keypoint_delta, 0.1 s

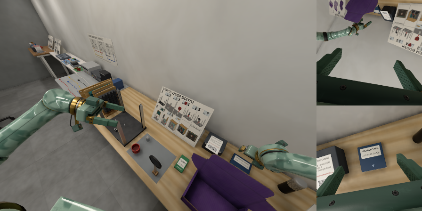R 476 556 242, 37 85 37, 70 0 -71, 110. L -158 311 301, 95 32 0, -10 30 95, 110. Base. Camera 733, 0 66 76, 100 0 0

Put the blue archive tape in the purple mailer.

R506544505495503497495504497 L500500500 B500500500
